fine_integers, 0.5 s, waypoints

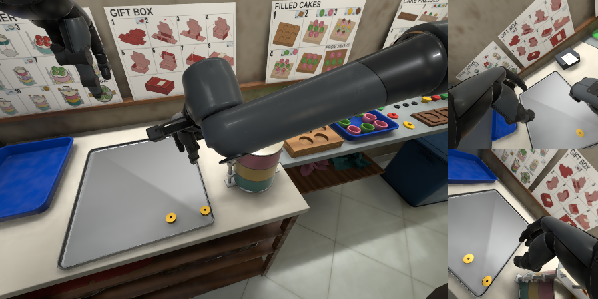R 466 35 195, 0 0 -100, 92 40 0, 33, tips 17 22 123, 26 72 125, 6 72 124, -13 40 67. L 468 163 377, 0 0 -100, -97 -23 -1, 31, tips 17 -14 123, 26 -78 125, 6 -44 75, -13 -40 66. Base. Head -7 43. Camera 132 -10 512, 72 -9 -69, -12 -99 0
46646,3474,19475,-17152,-26298,-53,3341,1711,2181,12318,2577,7161,12467,560,7185,12445,-1310,4026,6682,46796,16284,37747,-24604,19451,-24,3093,1690,-1352,12349,2638,-7807,12492,560,-4382,7470,-1312,-4024,6615,0,0,0,-1216,7587

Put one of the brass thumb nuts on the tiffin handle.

40424,10215,6156,-16132,-26932,-104,3354,1721,2174,12316,2563,7225,12399,560,7189,12441,-1314,4026,6692,46804,16275,37764,-24607,19454,-28,3086,1706,-1376,12348,2602,-7737,12492,560,-4384,7480,-1318,-4023,6625,-2,2,3,-1214,7587
